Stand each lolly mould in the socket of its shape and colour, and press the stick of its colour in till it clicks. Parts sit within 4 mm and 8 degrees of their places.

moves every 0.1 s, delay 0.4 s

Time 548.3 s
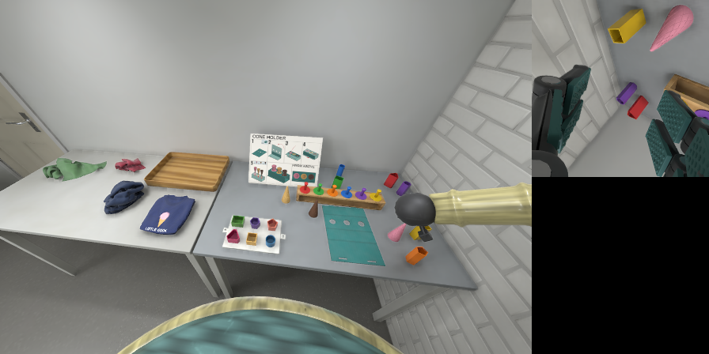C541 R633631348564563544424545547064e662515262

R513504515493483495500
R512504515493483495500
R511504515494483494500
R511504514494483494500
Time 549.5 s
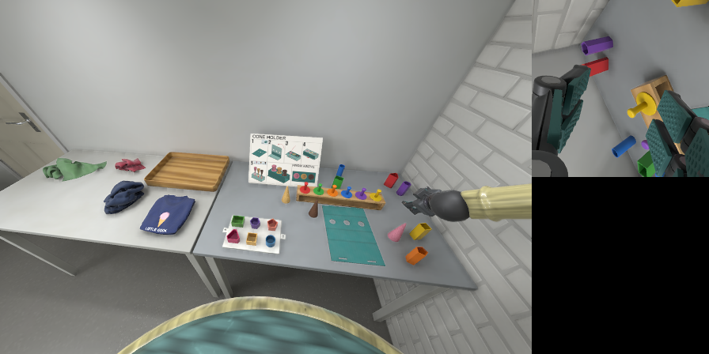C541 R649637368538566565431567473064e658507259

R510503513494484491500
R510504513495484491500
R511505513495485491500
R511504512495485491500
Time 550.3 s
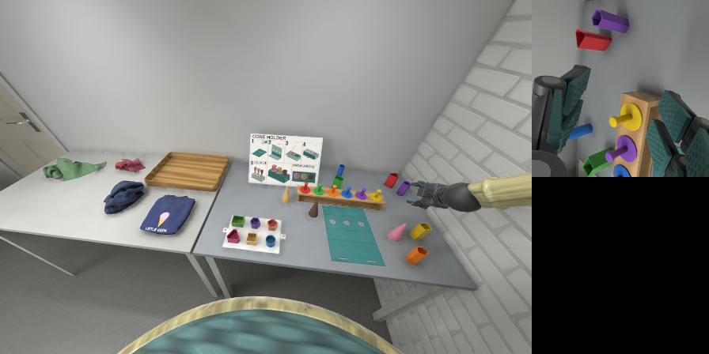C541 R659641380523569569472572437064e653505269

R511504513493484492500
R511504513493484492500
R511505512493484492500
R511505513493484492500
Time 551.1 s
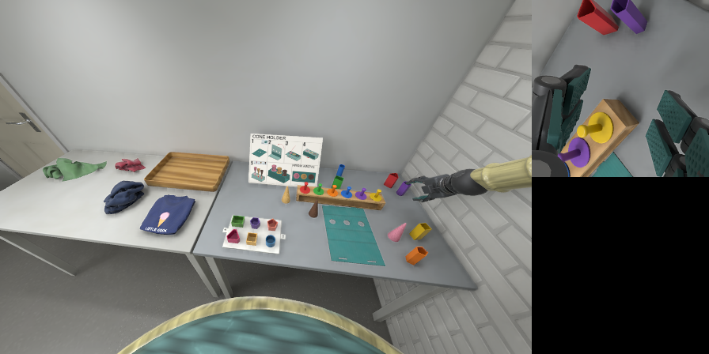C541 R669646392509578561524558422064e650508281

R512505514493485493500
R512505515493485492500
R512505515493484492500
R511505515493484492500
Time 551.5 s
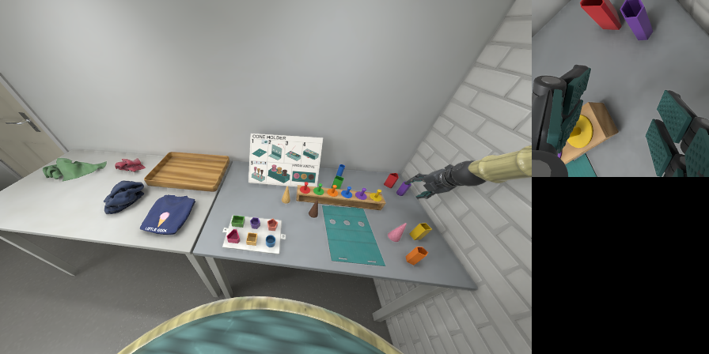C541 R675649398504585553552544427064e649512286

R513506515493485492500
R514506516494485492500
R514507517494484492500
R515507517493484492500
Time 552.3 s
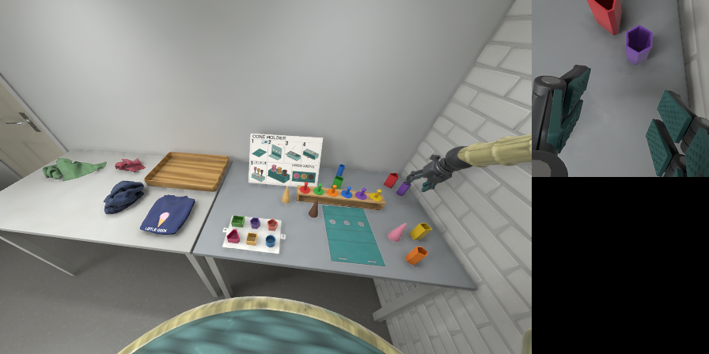C541 R686654411502593536586516452064e649528300

R507503508
R502500503500499499500
hold
hold
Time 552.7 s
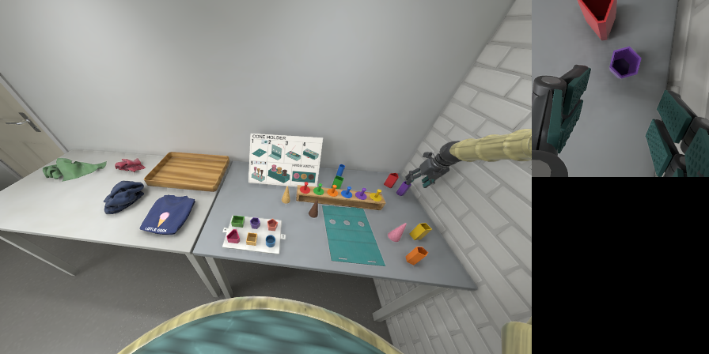C541 R693658419506596527596502473064e647539309

hold
hold
R499506504499500500500
R499513507497500501500
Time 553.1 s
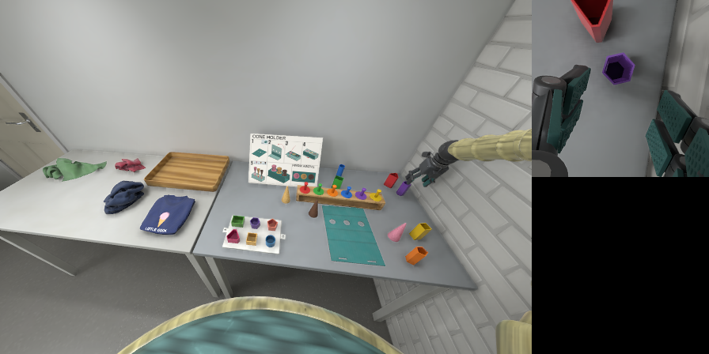C541 R695659421507596526597500475064e647542312

R499523512494500501500
R500529515493501502500
R500529514495501501500
R500525510498500500500
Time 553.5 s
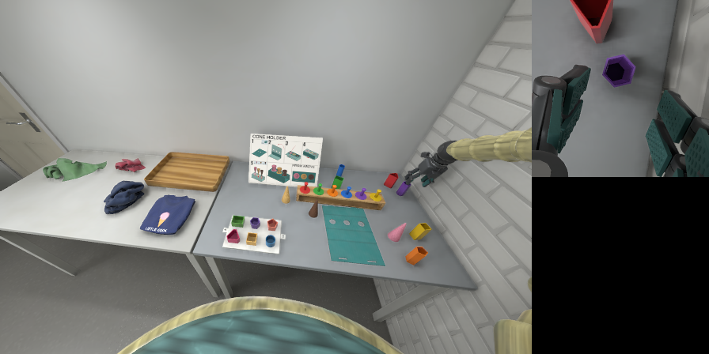C541 R695661422506597525597500475064e646543313

R500517507
R500511504500500500500
R500506502
hold
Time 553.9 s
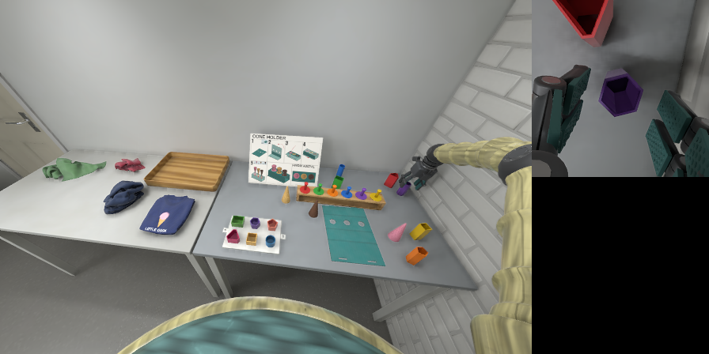C541 R695671427504598517597500474064e641559322

hold
R499498499500500500464
hold
hold
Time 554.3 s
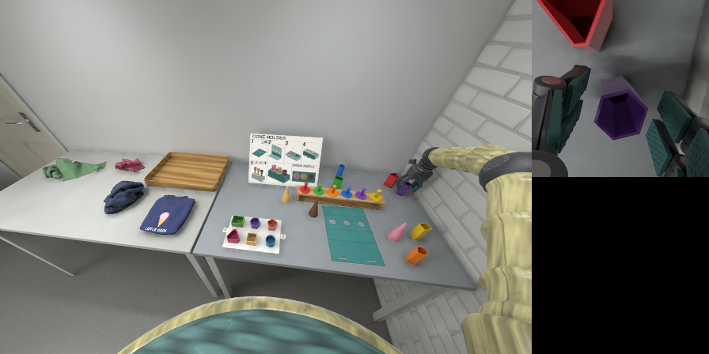C541 R695677429504599516597500475065e640568325

hold
Re503501496
Re506503494
R500499500500500500492e508506493
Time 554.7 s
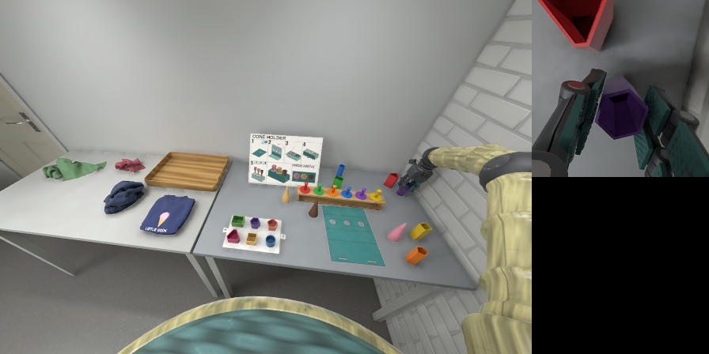C541 R695677429504599516597500475033e640568325

Re509507492
Re510507490
Re509507491
Re508507491
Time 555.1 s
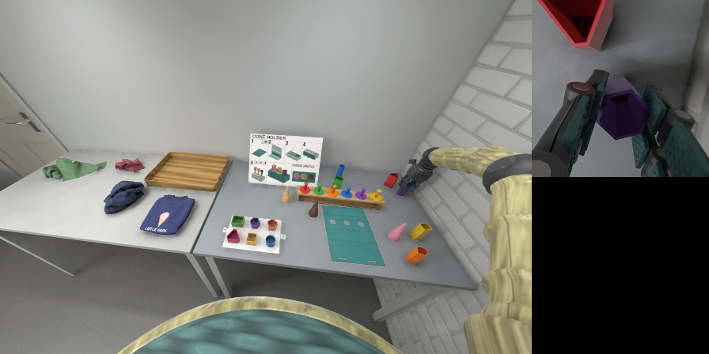C541 R695677429504599516597500475033e641568324

Re508507491
R499493500
R499482500
R497467499e506479491
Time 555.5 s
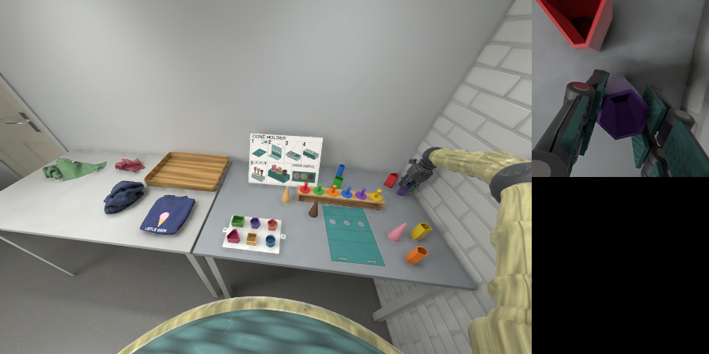C541 R695677430504599516597500475033e645571321

R494454498500498500500e508471487
R489448496500497500500
R481448495500497500500
R470454493500497500500
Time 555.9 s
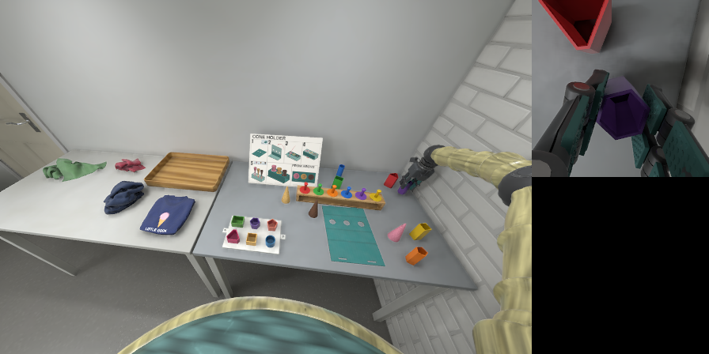C541 R695673429504599516597500475033e647571318

R461461491499496500500
R453471488499496500500e503464481
R448482487499496500500e503471482
R446491486500496501500e500474486
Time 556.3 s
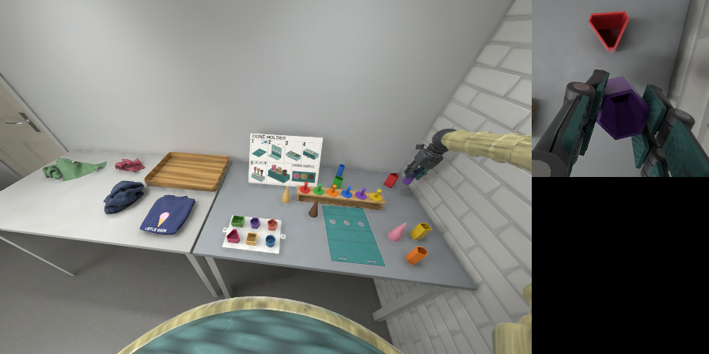C541 R691654428504598517598500478033e651555311

R445498486499496501500e497478491
R444500486499495501500
R443501486499495501500
R445501486500495501500
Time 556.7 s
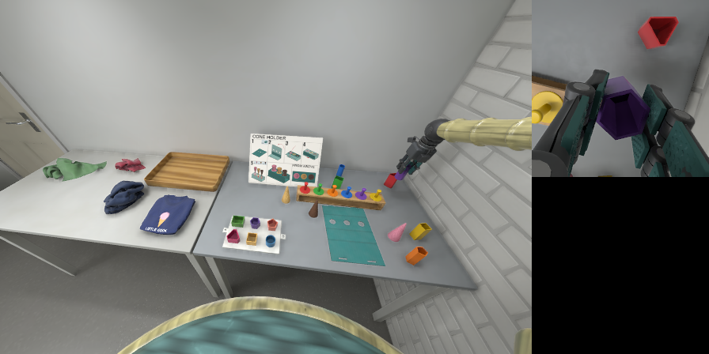C541 R669640423504598517599499484033e652539303

R444501486500495500500e490483501
R445501486499495500500e489484502
R444500486499495501500e487484504
R445501486500495501500e486484505
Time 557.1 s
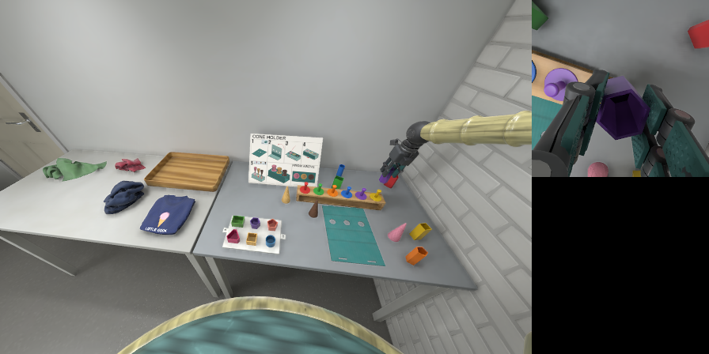C541 R645641417502598517600500491033e650529300

R445501486500495500500e484485507
R444501486500495500500e482486509
R445500486500495501500e481486510
R445500486499495501500e479486511
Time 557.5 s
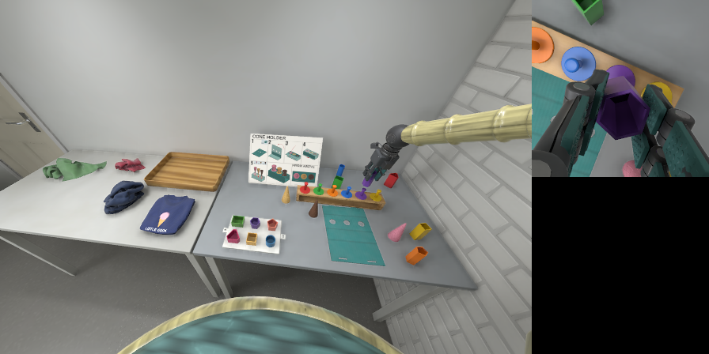C541 R621641410501598517600500499033e645521301

R445500486499495500500e477487512
R445501487500495500500e476488513
R445501487500495501500
R445501486500495501500
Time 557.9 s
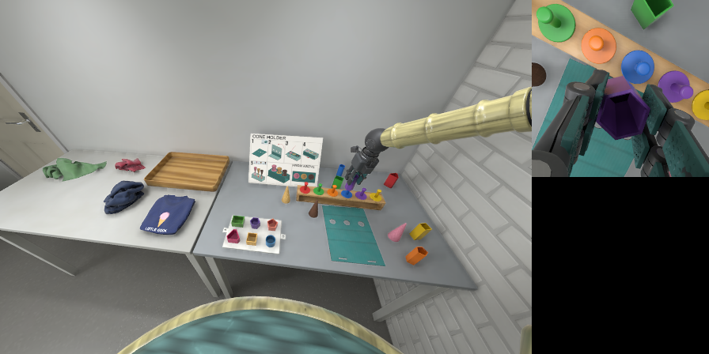C541 R598642404499598518600500506033e637514304

R445500486500494500500e471489514
R445500486500494500500
R446501486500495501500
R446501486499496501500e467492514
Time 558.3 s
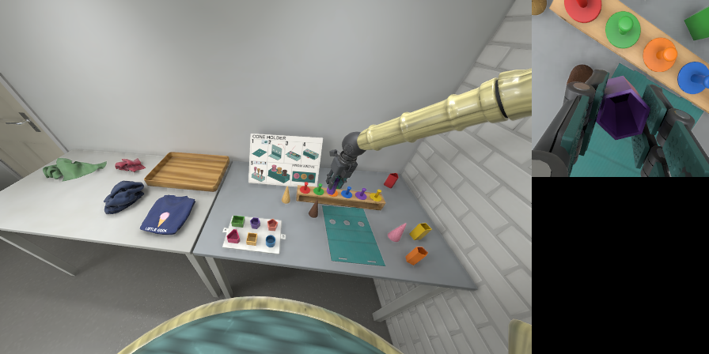C541 R574642398498598517599500513033e626508310

R445501486499496500500e467494514
R445501486500495500500e464493513
R446500486500495501500e463493512
R445500485500496501500e462494511
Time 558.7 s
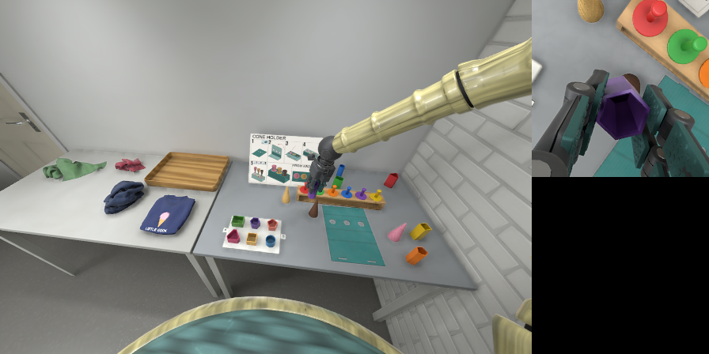C541 R550642392497598517598500521033e611502316

R445501486500496500500e461496511
R446503486500496500500
R446505486500496501500
R448510487500496501500e457503512
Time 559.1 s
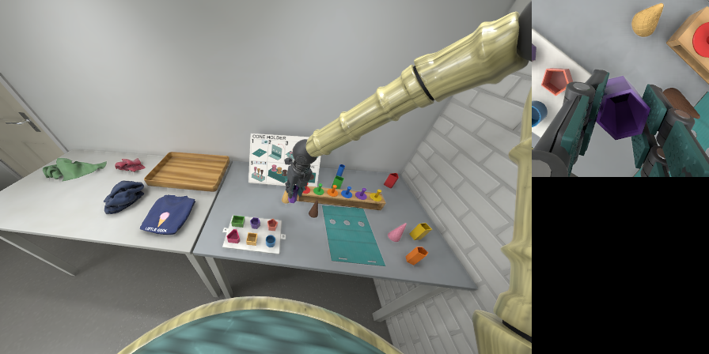C541 R526643386495599516596500528033e595499322

R449517487500496501500e456509514
R457527489500496500500e456514516
R467536491500497500500
R479535495500498501500
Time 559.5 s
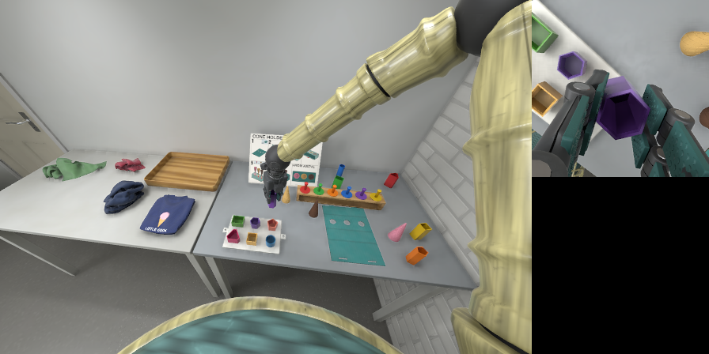C541 R503644380495599516594500533033e575497327

R491528497500498501500
R499517499
R501507499
hold
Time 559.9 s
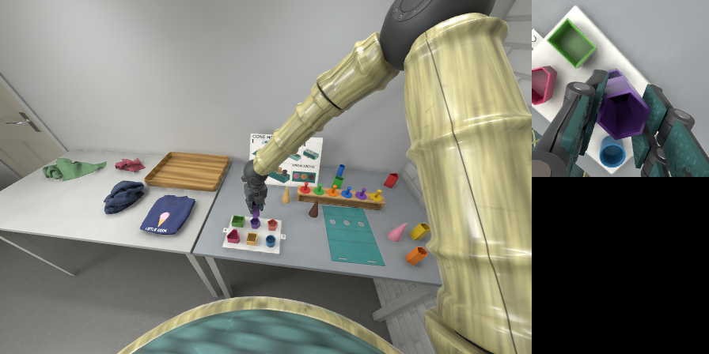C541 R486658375494599516593500538033e556503333

hold
R501500500
R503503499
R505507499
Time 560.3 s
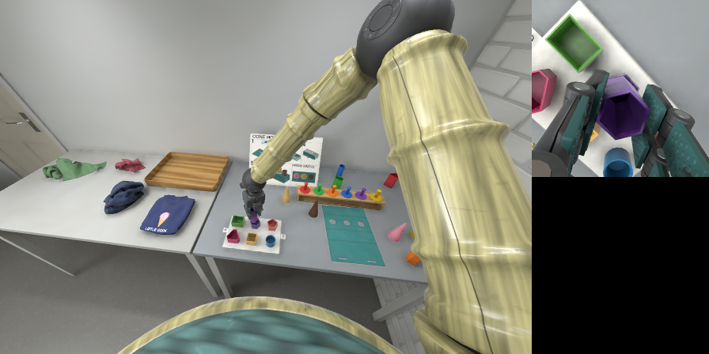C541 R484664375493599516592500539033e549507336

R504509499e498505503
R502511499500501500500e496506504
R501515500
R500517500
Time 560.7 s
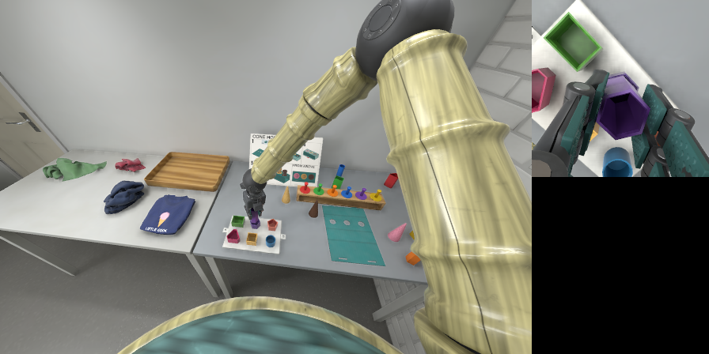C541 R485664375493599516592500539033e548507336

R499515499
R500510500
R500505500
hold
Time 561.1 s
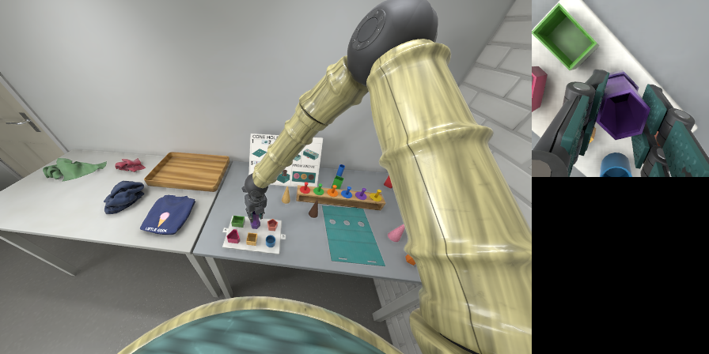C541 R486671375493599516592500538033e546510338

hold
R500501500
R500501500500500500519
hold
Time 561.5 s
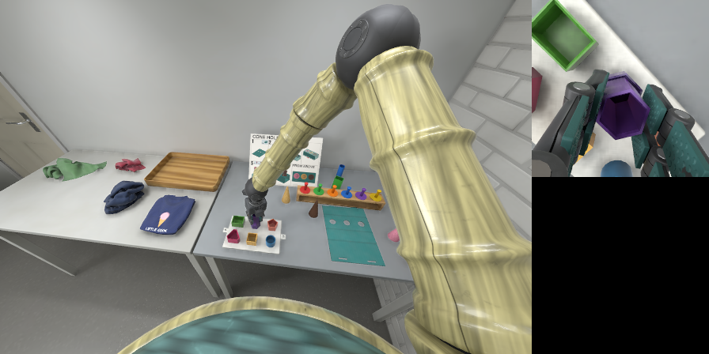C541 R486674375493598516592500538033e542512339

hold
hold
R500497500
R500489500
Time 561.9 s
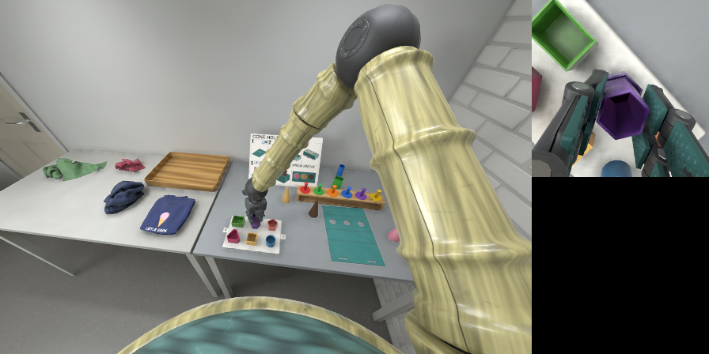C541 R486674374493599516592500538041e542512339

R500479500500500500520e517489494
R502465500500501500500e524481489
R505455501501502500500e529475484
R511450503501503500500e534473481
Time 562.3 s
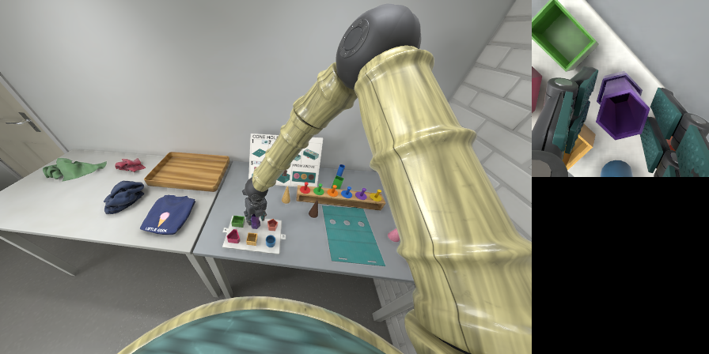C541 R486673374493599516592500538052e543512339

R518452506501504500500e538475480
R529460509501505500500e541480482
R538468513501505500500
R546480515501505500500
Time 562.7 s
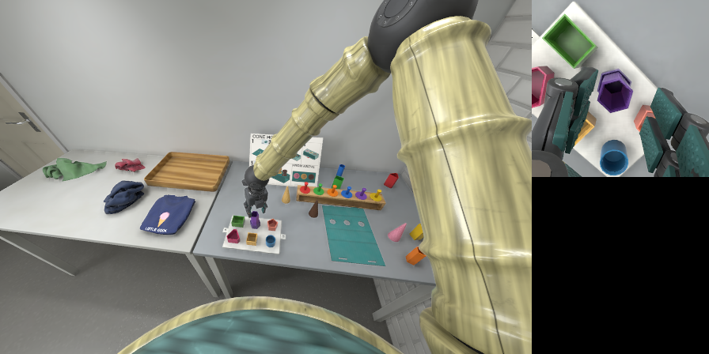C541 R488657375493598517593500537052e551503334

R549490516501505500500e539497489
R550499516501505500500e536502492
R551504516501505499500e531503494
R551506516502506499500e527504495
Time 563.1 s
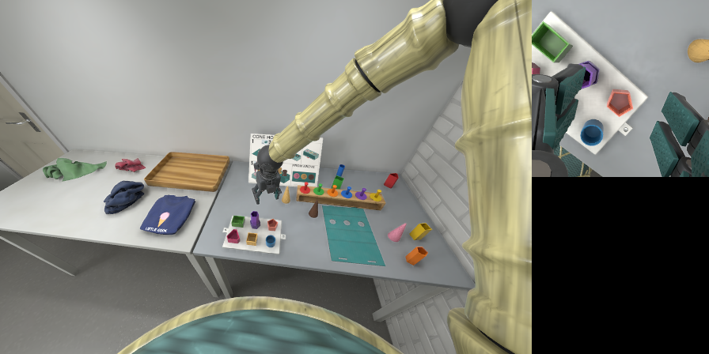C541 R501641380494598519595500530072e569494326

R551507517502506500500e526504495
R550507516502506500500e525506495
R551507517502506499500e525507495
R551507517502506499500e525508495
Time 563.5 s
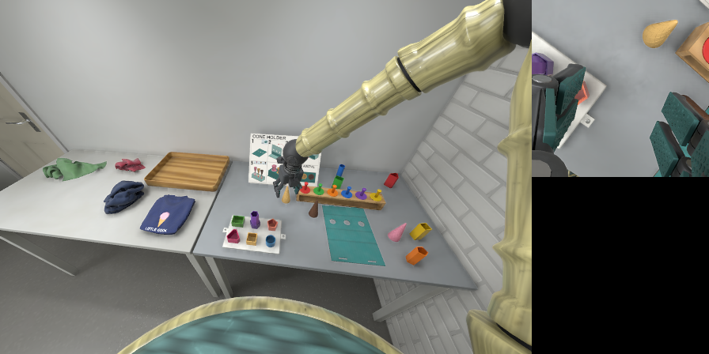C541 R521640386496598521597499524072e585494322

R550506516502506499500
R551506516502506500500
R550507516502506500500e526511494
R551507516502506499500e526513495
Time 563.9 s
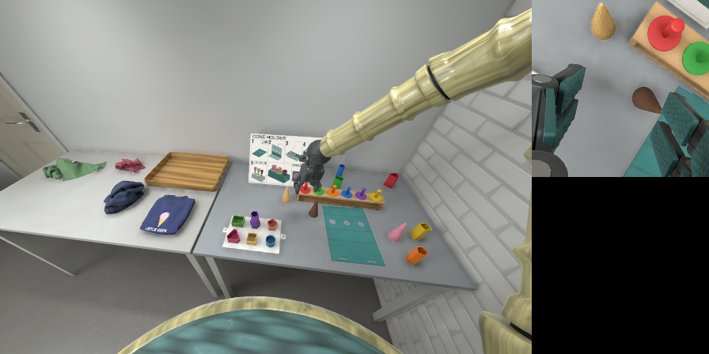C541 R546644394498597524599499514072e597497320

R551507517502506499500
R551506517502507500500
R550506516502507500500e522514495
R551507516502506499500e523515495
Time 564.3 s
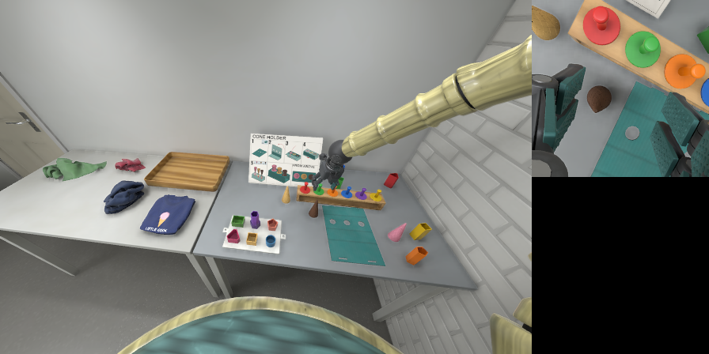C541 R568647401500596527600499505072e609501317

R551507516502506499500e522516495
R550506517502506500500e521516495
R550506516502506500500e521519496
R550507516502506499500e520519496
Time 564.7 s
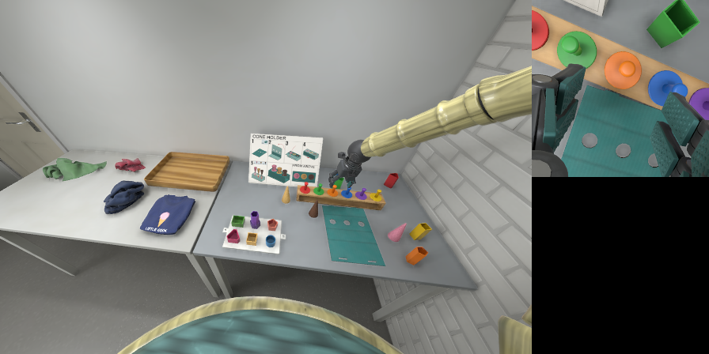C541 R591650409503596529600499495072e621508314

R551507516502506499500e519520497
R551507516502506499500e518521497
R550506516502506500500
R550506516502506500500
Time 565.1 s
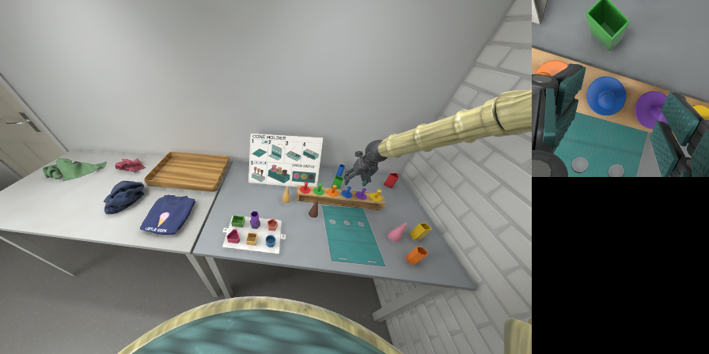C541 R613653416505595531599499486072e631516312

R550506517502505499500
R550507517502505499500e514526499
R550507516502505499500e514528499
R551506516502505499500
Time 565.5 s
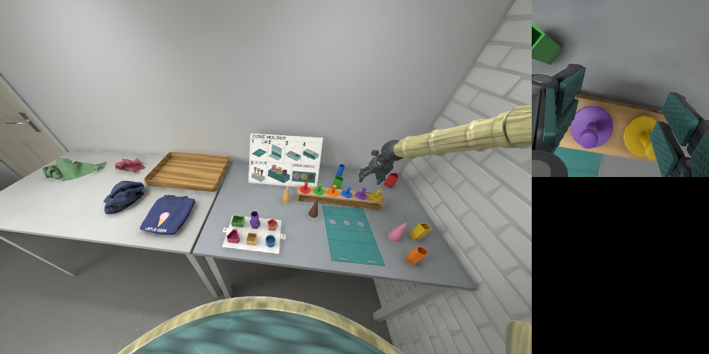C541 R635656423508594532597499477072e640526310

R549506516502504500500
R548506516502504500500
R544505515502504499500
R533504511
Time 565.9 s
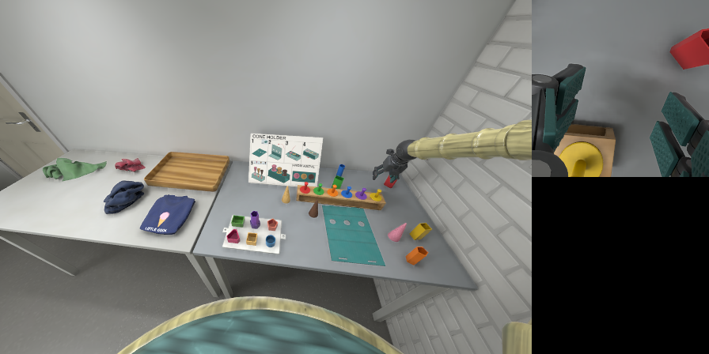C541 R658660430511594533595499470072e646537310

R522502508501501499500e503519503
R510500504e502510501
R502499501
hold
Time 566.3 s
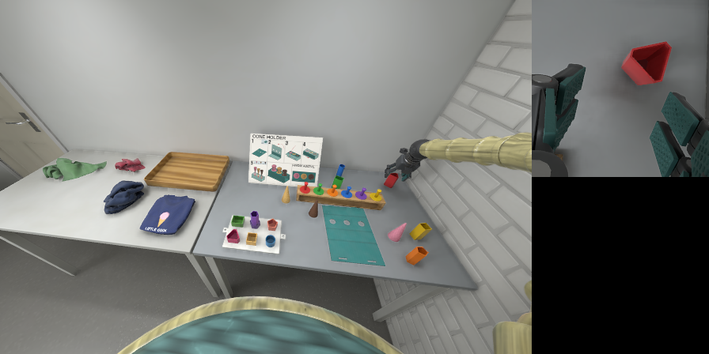C541 R678662436513593534593500464072e649550312

hold
hold
hold
hold
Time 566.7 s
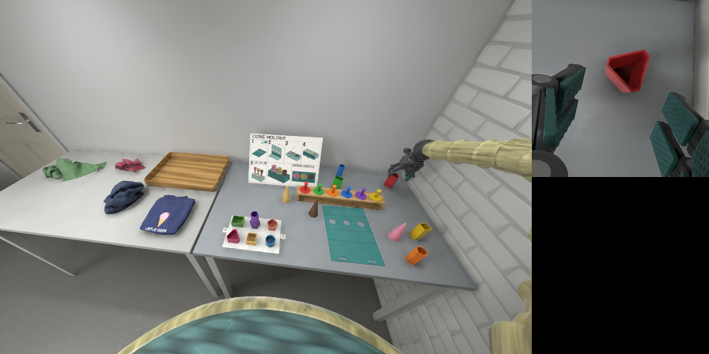C541 R682663438513593535593500464072e649555313

hold
R498498500
hold
hold
hold
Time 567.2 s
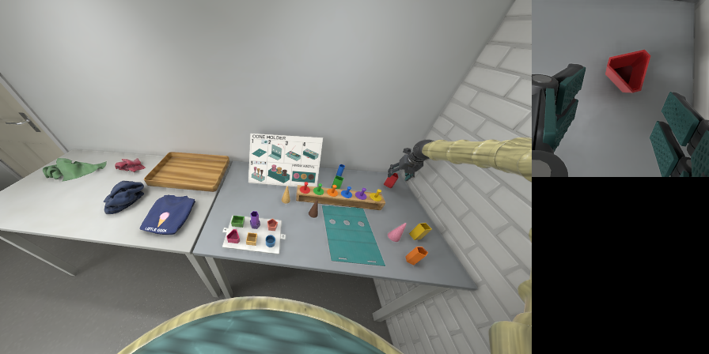C541 R682663438514593535593500464072e649555313

R503507507
R506515514500501500500
R507524520
R508527522501501500500
R506524515
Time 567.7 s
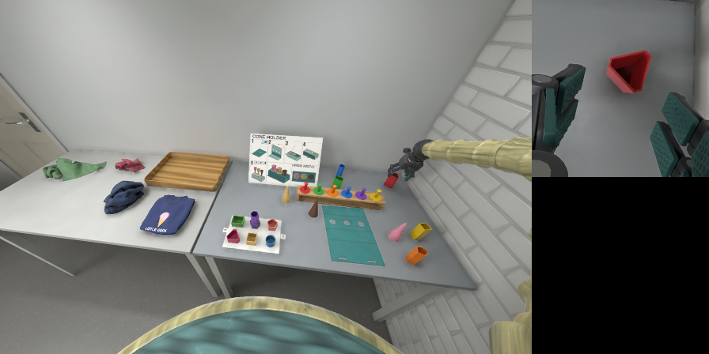C541 R682663438514593535593500464072e649555313

R504517508
R501507503
hold
hold
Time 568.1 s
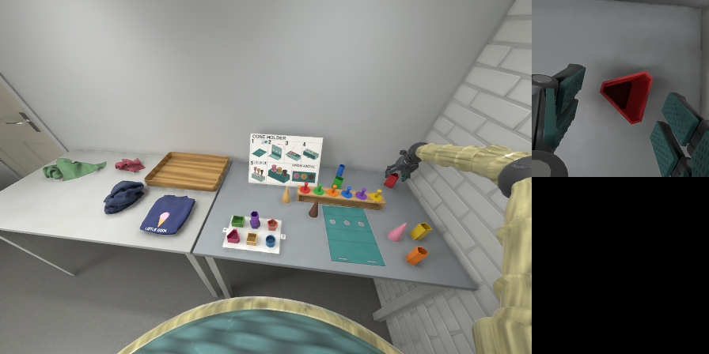C541 R685672446513593534593500463072e644568321

R500499499500500500465
R500499500
hold
hold
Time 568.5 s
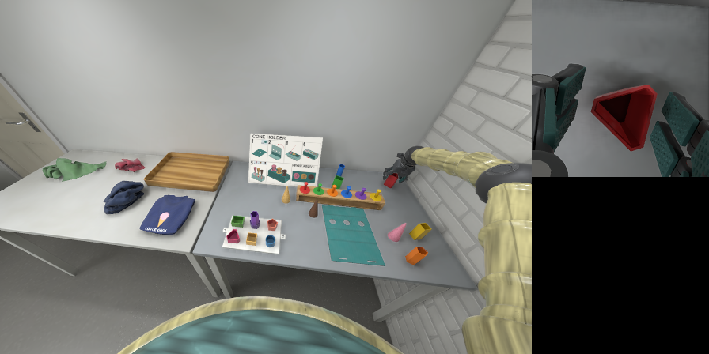C541 R686677448514593535593500463072e642575324

hold
R499499499500500499492
R499497500
R499489500500500500500
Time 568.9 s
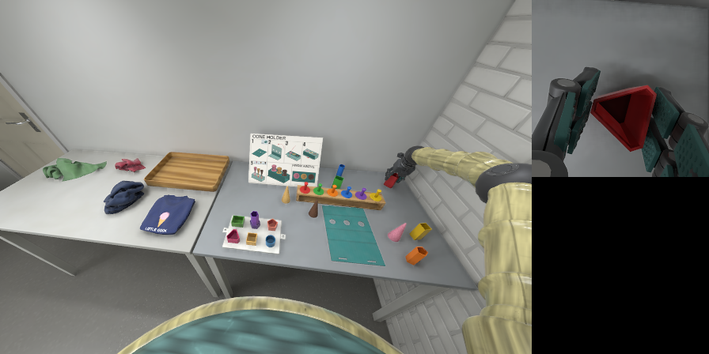C541 R687677448514593535593500463049e641575324

R499478499
R498464498500499500500e507476490
R494453497500498500500e509469488
R487449495500497500500e509463487
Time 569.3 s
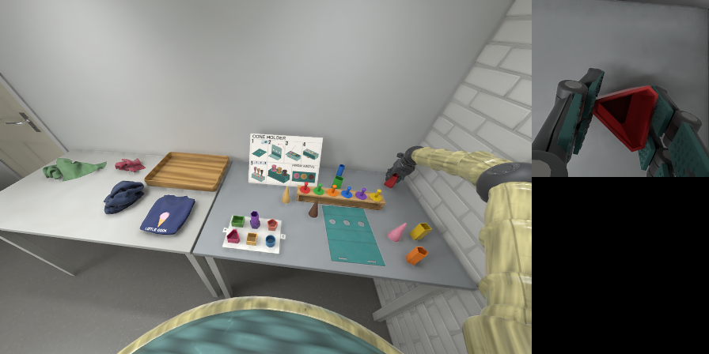C541 R686677448514593535593500463042e641574324

R480451492499497500500e507459484
R471457489499496500500
R463464486500496501500
R456474483500496501500
